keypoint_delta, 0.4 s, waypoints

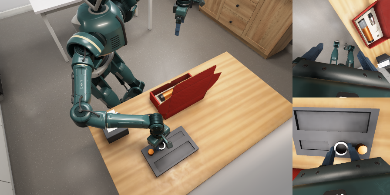R 66 884 297, 15 98 -14, -69 0 -72, 41. L 175 585 845, 0 100 0, -33 0 -94, 110. Base. Camera 1730, -1 83 55, 100 1 0

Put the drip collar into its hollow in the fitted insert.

R461447534494501491504501506 L500500500 B500500500
